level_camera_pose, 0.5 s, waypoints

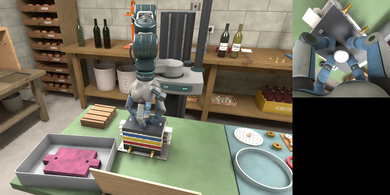R -1 379 540, 0 100 0, -97 0 24, 40, tips 0 -30 157, 29 0 157, 0 29 157, -29 0 157. Base. Camera 510, 0 48 88, 100 -1 0
R500595385500600500403500524040t500500500i500500500m500500500r500500500 B500500500

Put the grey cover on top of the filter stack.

R500595385500600500403500524032t500504497i491500496m500491496r507500496
